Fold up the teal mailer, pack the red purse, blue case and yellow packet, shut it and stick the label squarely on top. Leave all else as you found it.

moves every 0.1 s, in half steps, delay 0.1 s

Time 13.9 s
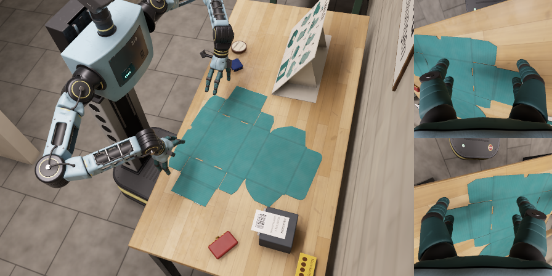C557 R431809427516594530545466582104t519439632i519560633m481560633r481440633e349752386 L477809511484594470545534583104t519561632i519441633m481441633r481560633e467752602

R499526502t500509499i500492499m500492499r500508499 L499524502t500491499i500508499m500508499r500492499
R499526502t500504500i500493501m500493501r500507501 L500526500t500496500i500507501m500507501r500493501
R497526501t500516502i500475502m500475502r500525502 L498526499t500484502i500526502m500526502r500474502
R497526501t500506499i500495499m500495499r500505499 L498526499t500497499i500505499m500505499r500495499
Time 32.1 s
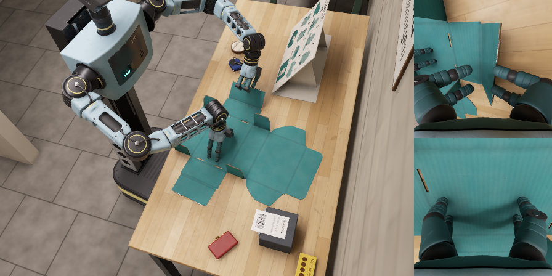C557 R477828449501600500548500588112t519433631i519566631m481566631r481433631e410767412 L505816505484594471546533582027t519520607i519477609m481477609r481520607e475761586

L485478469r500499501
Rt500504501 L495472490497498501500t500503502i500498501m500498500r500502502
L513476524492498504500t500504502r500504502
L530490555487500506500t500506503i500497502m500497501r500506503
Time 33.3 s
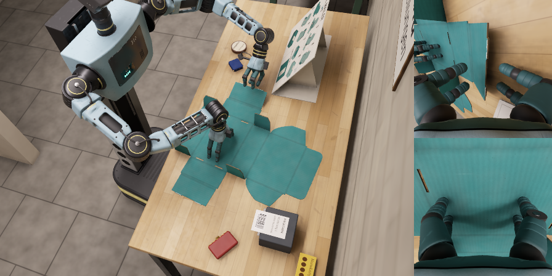C557 R477828449500600500548500588112t519434631i519567631m481566630r481433631e410767412 L512822516471580447538560570047t519531615i519469615m481469615r481532615e470763593

Rr500505502 L500502500500500500500
hold
Ri500497501
Rr500505502
hold
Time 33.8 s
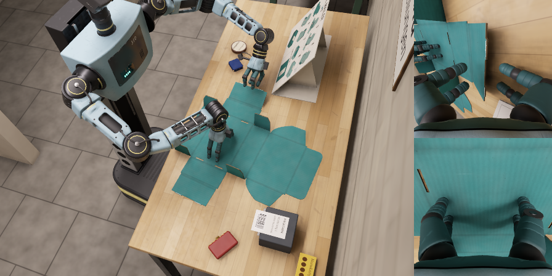C557 R477828449500600500548500588112t519434631i519566631m481566631r481433631e410767412 L512823516471580447538560570047t519532615i519469615m481468615r481532616e470763593

Ri500497500
L501500496
Rt499505502
Rr500506502
hold
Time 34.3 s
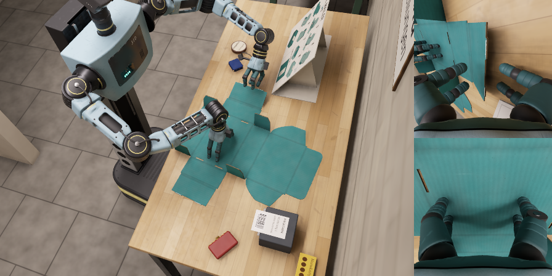C557 R477828449501600500548500588112t518434631i519566630m481566631r481434631e410767412 L512822516471580447538560570047t519532615i519469615m481468615r481532616e470763593

Rt500505502
hold
Ri500497502
L493510485
L479528463497500501500
Rm500499500 L468536440e505520479
L460528427e509520474
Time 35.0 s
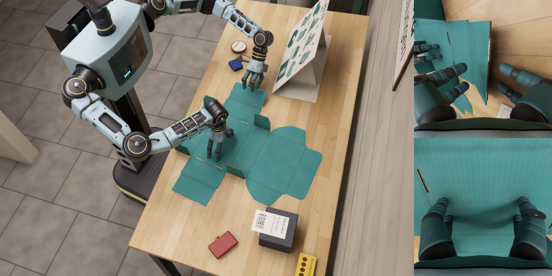C557 R477828449500600500548500588112t518434631i519567631m481566631r481434631e410767412 L509826511471579446538561569047t519532615i519469615m481468615r481532616e470765591

L462506427499500502500e510512476
L465486435
Ri500496502 L471466450
Rm500499501 L478446461
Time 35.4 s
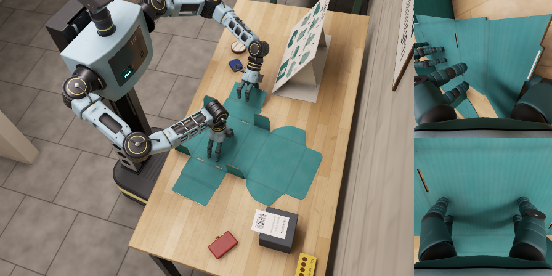C557 R477828449500600500548500588112t518434631i519567631m481566631r481434631e410767412 L504825501470579446538561569047t519532615i519469615m481468615r481532616e472766588

Rr500506503 L481430464
L480422461
Ri500496501 L473422450
L468428440
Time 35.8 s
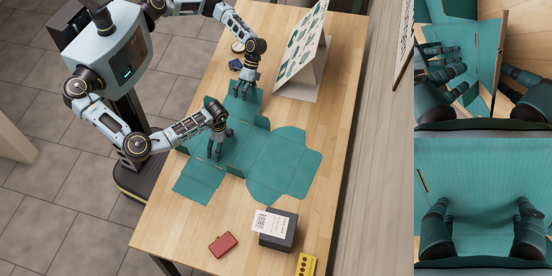C557 R477828449500600500548500588112t518434631i519566631m481566631r481433631e410767412 L500812494471579446538561569047t519532615i519469615m481468615r481532616e473764587

Rr500507502 L463436430
L458448424
L464464433
L475480455
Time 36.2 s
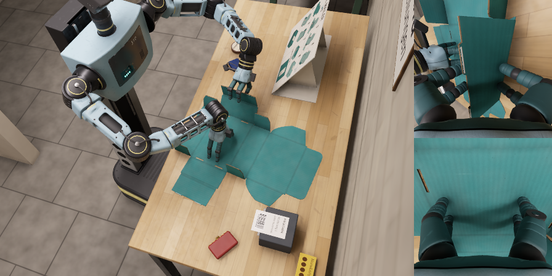C557 R477828449501600500548500588112t518434631i519566631m481566631r481434631e410767412 L494804484470579446538561569047t519532615i519469615m481468615r481532616e476764581

Rt500505502
hold
Lr500499499
L501500498
Rm500498500 L503498503t500501500
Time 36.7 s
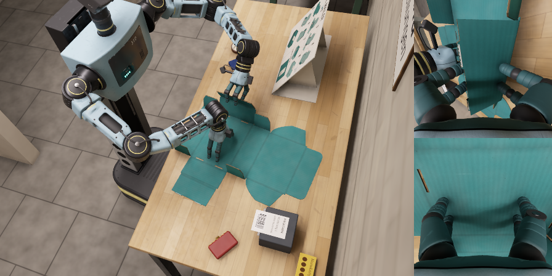C557 R477828449500600500548500588112t519434631i519566631m481566631r481434631e410767412 L493803481470579446538562569047t519532615i519469615m481468615r481532615e477764580

Ri500495502 L517492529501500498500
L532484560503500499500t500501501i500499501m500499501r500501501e493474538
L544474581505500498500
Rt500506502 L550464589508500496500t500502501i500498501m500498501r500502501
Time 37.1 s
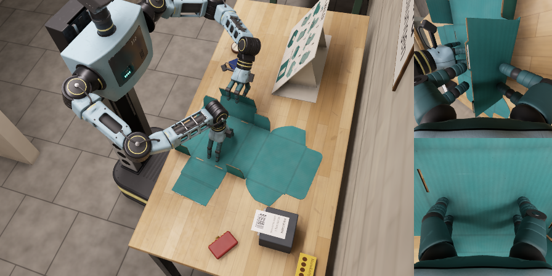C557 R477828449500600500548500588112t519434631i519566631m481566630r481434631e410767412 L496802487471579447538561570048t519532616i519468616m481468616r481532615e476761585

L550456589510500495500r500502501
R498508499t500508501i500492501m500494501r500509501 L545450583513500494500t500502502i500497502m500498502r500503502
R499474497t500515504i500477505m500476505r500524505 L530452555515500493500t500502501m500498501
R498434493t500531505i500452504m500451503r500548504 L509462516518500491500t500505505i500493507m500493507r500507507
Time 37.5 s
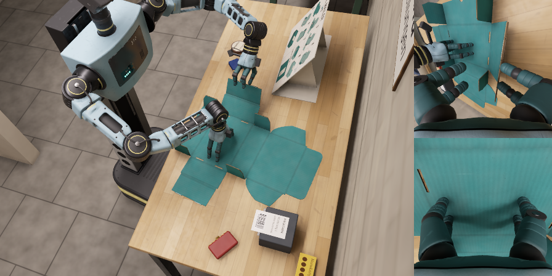C557 R477828449500600500548500588112t519435631i519566631m481565630r481435631e410767412 L503795501473583451540556573053t519534617i519466617m481466617r481534617e475756590

R499402472508500494500t500544500i500434493m500433492r500565493 L476482458529500485500t500507511i500492511m500492511r500508511
R499390449516500491500t500536496i500445487m500446486r500554487 L447500410539500478500t500505508i500494508m500494508r500506508
R496396425526500486500t500527490i500463481m500464481r500537481 L429518376547502474500t500508509i500490509m500490509r500510509
R500406409532502486500t500476498i500540501m500540502r500460501 L423532361550500473500i500495505m500495505r500505505e548506337
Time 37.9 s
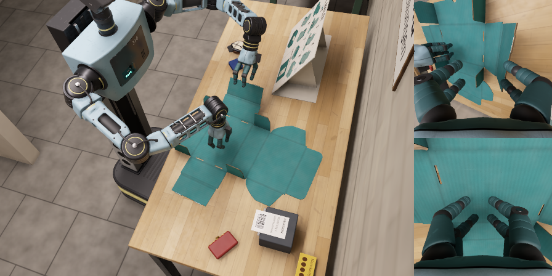C557 R477814444503600505548494588006t519480632i519503628m481505628r481494629e406762405 L500793495480592465544540580067t519541627i519458626m481458626r481542626e480756579

R504424408537512490500 L423548361543500475500t500512504i500489504m500489504r500511504
R509442419543524498500t500473501i500545506m500538504r500463503 L424562364535500478500t500503501i500498501m500497501r500502501
R510460436550540509500t500491499 L424570370527500482500t500511500i500489501m500489501r500511501
R511476449557554518500t500499500i500504499m500504499r500497499 L427578373524500485500t500505500i500494500m500494500r500506500
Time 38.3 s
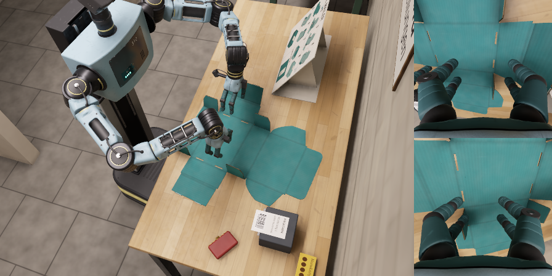C557 R478802431509596525554474580071t519455631i519542632m481542632r481458632e399760399 L489801473493599488548514587085t518551631i519449631m481449631r481551631e484758552

R511486455561562525500t500505500i500493500m500494500r500507499 L432590383519500488500t500514500i500486500m500487500r500514500
R512492460564566529500t500503498i500497496m500497495r500502496 L440602399514500490500t500505500i500494500m500494500r500506500
R514494460564566529500t500505500i500492500m500492500r500507500e502510505 L457602428t500508500i500492500m500491500r500508500
R513494462564568530500t500513499i500480496m500480495r500519497 L472596459m500495500
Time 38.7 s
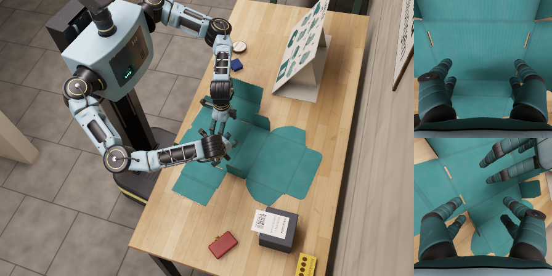C557 R481800424510584554580461546066t519458630i519540630m481540630r481460630e399762399 L479815454499600500548500588108t518562632i519438631m481438631r481562631e477762530

R514494465562568530500t500502493i500499493m500499493r500501493 L487586483
R514494467564566530500t500504499i500496499m500496499r500505499 L495574496
R515498469564566529500t500511497i500485495m500485495r500516495 L499552502
R516498472564566529500t500499493i500504493m500504494r500496493
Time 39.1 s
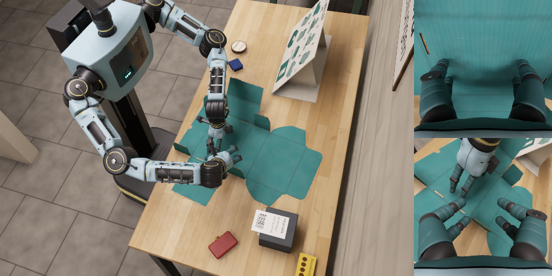C557 R484798417524560576595471493048t519466628i519530627m481530626r481470627e397765400 L476829450500600500548500588112t518567631i519434631m481433631r481566631e474766527

R519500477564566530500t500500498i500499498m500499498r500501498 Lt500499500
R524502479563566532500t500500498i500499498m500499498r500501498
R531506485562566534500t500494499i500510499m500510499r500490499 Lt500498500m500501500
R533506490562566534500t500492501i500512502m500512502r500488502
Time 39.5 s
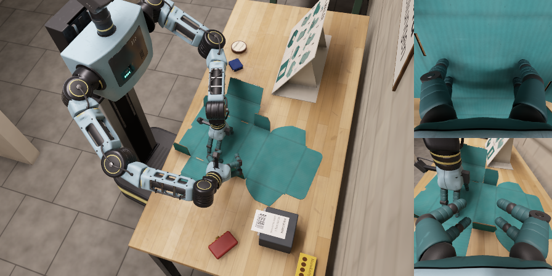C557 R487798414542540581590493457044t519468624i519528623m481528623r481472624e393771401 L476829450500600499548500588112t518567631i519434631m481434631r481567631e474767527

R535506495562566536500
R536508500562566536500t500494505i500508505m500509505r500491505e450542504
R534510505562566536500m500505504e446540504 Lt500497501
R532516507560564534500i500503504m500503504e447538507 Lr500498501
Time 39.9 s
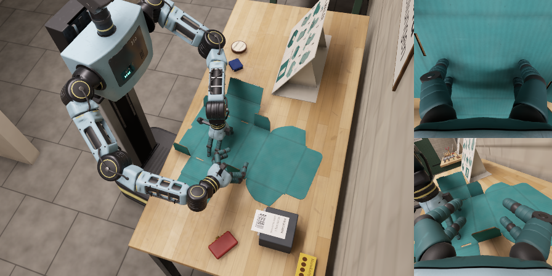C557 R493798413564524573566529431067t519458627i519541626m481541626r481459627e386778401 L476829450500600499548500588112t518567630i519434631m481434631r481567631e474767527

R530532510547548525500i500501502r500499502
R530550512531532515500t500500501 Lm500501501
R526568515 Lt500497502
R523576519
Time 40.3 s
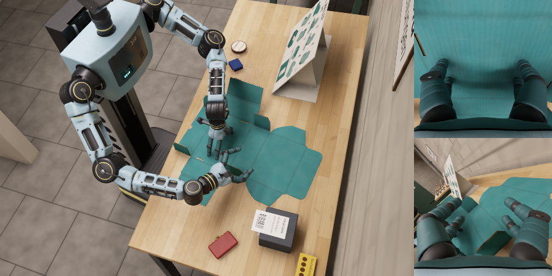C557 R499805414579517559542555428070t519457629i519543629m481543629r481457629e384783405 L476829450500600499548500588112t518567630i519434631m481433631r481567631e474767527

R514560513 Lr500498501
R507536509 Lm500502501
Li500501500
Lt501496502
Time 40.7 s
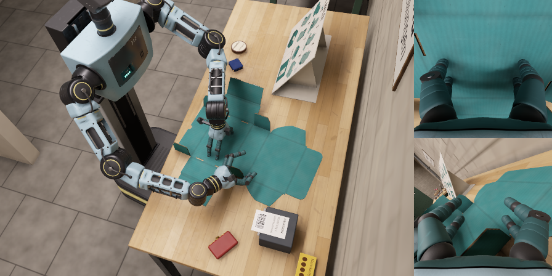C557 R501813416580517558541556428070t519457629i519543629m481543629r481457629e387785409 L476829450500600500548500588112t518567631i519434631m481433631r481567631e474766527

hold
Lr500497501
Lt500496501
Lt500495501
R503498499
Lm500503501
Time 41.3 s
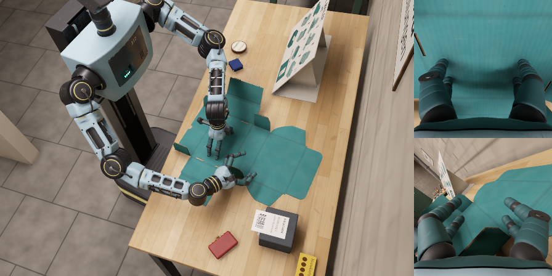C557 R501813416580517558541556428070t519457629i519543629m481543629r481457629e387785409 L476829451501600500548500588112t519566631i519433631m481433631r481566631e474766527

hold
hold
hold
R487496508498496499500
R473490516496492499500 Li500502501
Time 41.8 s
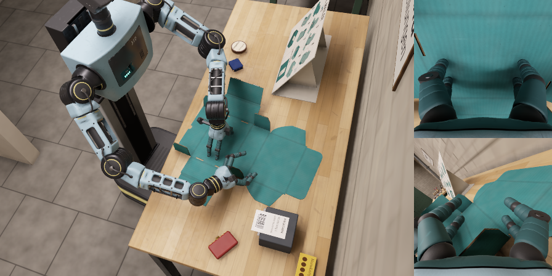C557 R501813416580517558541556428070t519457629i519543629m481543629r481457629e387785409 L476829451501600500548500588112t519566631i519433631m481433631r481566631e474766527

R461480522491482495500 Lm500504501
R455470525486474491500
R450468527482468485500
R443468531479464482500m500496500
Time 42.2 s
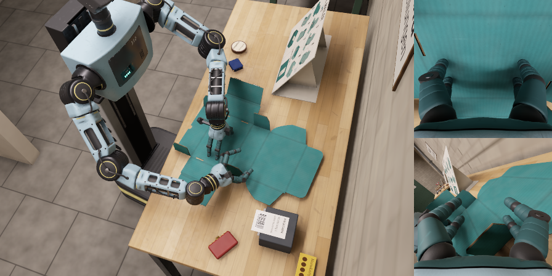C557 R495809419574518564550550429070t519457629i519543629m481548629r481457629e382784406 L476829450500600500548500588112t519566631i519434631m481434631r481566631e474766527

R434472532479464482500m500493500e468490476 Li500502502m500504502
R427478534479462482500m500490500e465490477
R420486536482462483500m500488501e465492479 Lt500495502
R420496536488462485500m500486501
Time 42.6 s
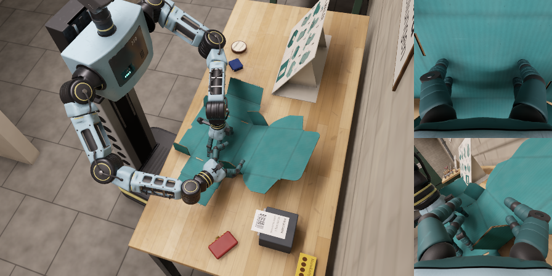C557 R485804424563519576568534435070t519457629i519543629m481550628r481457629e377783402 L476829451500600500548500587112t519566631i519433631m481433631r481566631e474767527

R422504535494466492500m500485501 Lr500497502
R428512532499470497500m500486500 L499518502i500503501
R435520528501474503500m500489500
R445522525503478503500m500494500 Lt499495502
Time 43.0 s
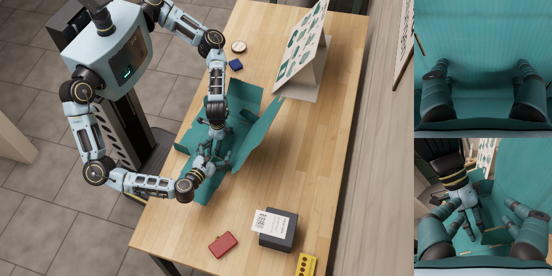C557 R472804430548521585582526448070t519457629i519543629m481537629r481457629e372783401 L476829450500600499548500587112t519566631i519434632m481434631r481566631e474767527

R464518517m500498500 Li500503500m500504502
R482512511m500501500 Lr500496501
Rm500503500
R499506502501498503500m500504500
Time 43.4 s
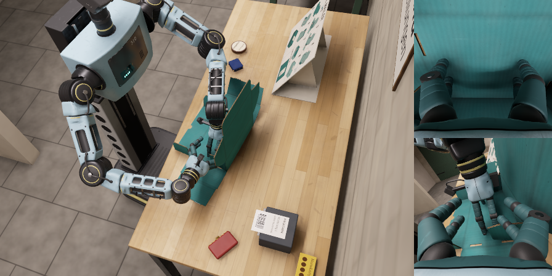C557 R467806432543520588584526453070t519457629i519543629m481536629r481457629e370783401 L476829450501600500548500588112t518566631i519434631m481434631r481566631e474767527

R499506502m500505500
Rm500506501
Rm500507501 L500504506t500492503i500512504m500511504r500489504
Rm500508501 L500482513t500477505i500536505m500535505r500465505
Rm500509500 L500468525t500461505i500559500m500559501r500441501e519486526
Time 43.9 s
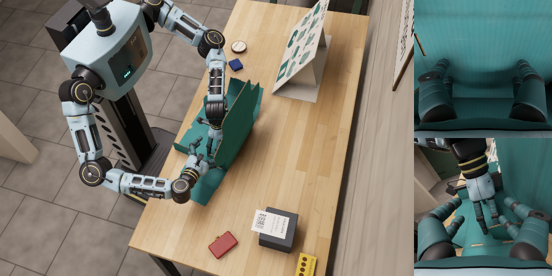C557 R467805432542520588585526454070t519457629i519543629m481537629r481457629e370783401 L476828451501600500548500588104t518561633i519441633m481439633r481560633e474766527

Rm500510500 L501468540t500459501i500563492m500564493r500437493
Rm500512500 L500476555t500469495i500546485m500548485r500453485
Rm500513500 L499484563t500476487i500528481m500530479r500470479
Rm500513499 L500490568t500524496i500458502m500460500r500540500
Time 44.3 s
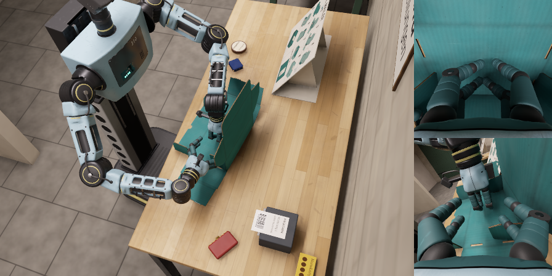C557 R467805432542520589585526454070t519457629i519543629m481538630r481457629e370783401 L476823459501600499548500588000t518514629i519504622m481494628r481505627e478765535

Rm500514499 L500492568t500531500
Rm500514499 L502494566t500524500i500460503m500466503r500535503
Rm500515499 L507494566500500500500t501502499i500491495m500492500r500509500
Rm500515498 L514496568499500497500t501499496i500498491m500497494r500503494
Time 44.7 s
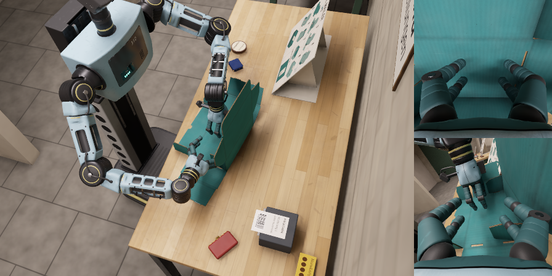C557 R467805432542520589585526454070t519457629i519543629m481539630r481457629e370783401 L476822469501600499548500588064t518541630i519462628m481460631r481540631e480765546

Rm500516498 L522498571496500492500t500497491i500501491m500501491r500499491
Rm500516498 L528500573495500490500t500489486i500505492m500510486r500489486
Rm500517498 L532500572495500490500t500490498i500513497m500514498r500486498
L525502568494500487500t500500498i500504495m500501495r500499495
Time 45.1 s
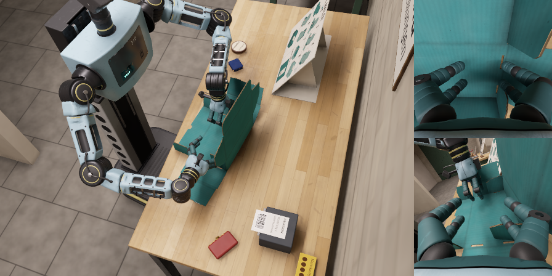C557 R467805433542520589585526454070t519457629i519543629m481541629r481457629e370783401 L480822480505600496548501588048t519532619i519468620m481469621r481531621e481764559

Rm500517498 L513504561491500482500t500497494i500503494m500500494r500500494
Rm500517498 L492506552488500475500t500495489m500503489r500497489
Rm500518498 L472506543485500465500t500496494i500502495m500502494r500498494e489496564
L458508536480500459500t500497496i500503496m500503495r500497495
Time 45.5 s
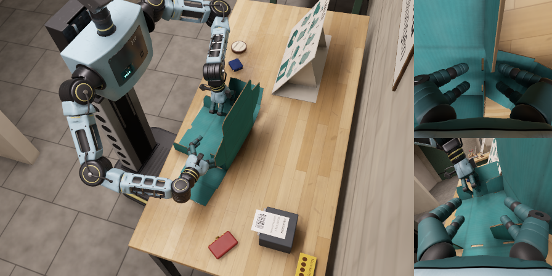C557 R467805433542520589585526454070t519457629i519543629m481541629r481457629e370783401 L481823489518598490548500588041t519528613i519471614m481472614r481528614e480764570

Rm500518498 L452508530477500456500t500498498m500502497r500498497
Rm500519497 L451508525475500455500t500498497i500502497
L452508522475500455500t500498498i500502498m500502498r500497498
L455508520475500455500t500497499i500502498m500503498r500497498
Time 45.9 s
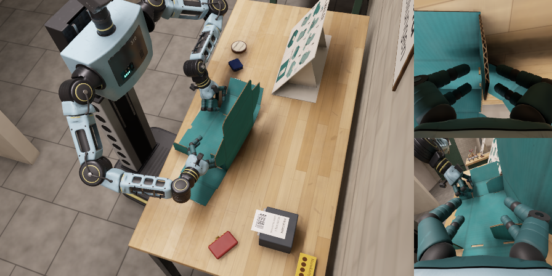C557 R467805433542520589585526454070t519457629i519543629m481542629r481457629e370783401 L473824494544587476548500588035t518525610i519474610m481474611r481526611e477766577

L457510519475500455500t500497499i500503498m500503498r500497498
L465506515479500463500i500504498m500504498r500496498
Rm500518497 L476504509485500476500t500493495i500511494m500511494r500490494
Lt500500499i500501500m500501500r500499500
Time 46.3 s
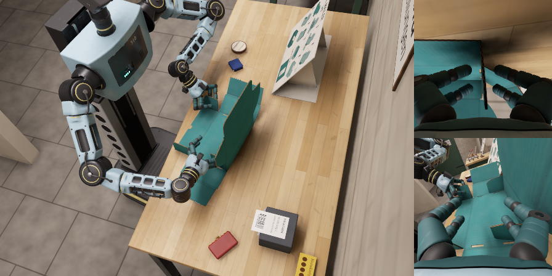C557 R467805433542520589585526454070t519457629i519543629m481543629r481457629e370783401 L468824497559574467548500588023t518520607i519481607m481480607r481520607e473771580

Lt500501501i500498501
Lt500503502
hold
Rm500518498 Lt500495500i500504500m500505500r500495500
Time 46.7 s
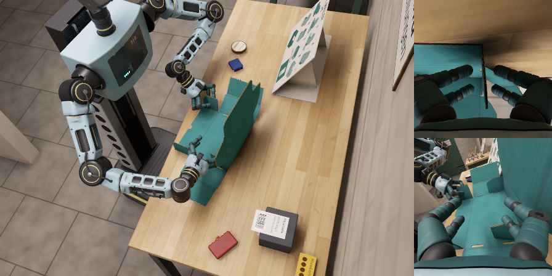C557 R467805433542520589585526454070t519457629i519543629m481543629r481457629e370783401 L468825497560573467548500588029t518523609i519477609m481478609r481522609e473772580

Li500505500m500505500r500495500
Lt500495500m500505500r500495500
Lt500495500i500505500m500505500r500495500
Lt500495500i500505500m500505500r500495500
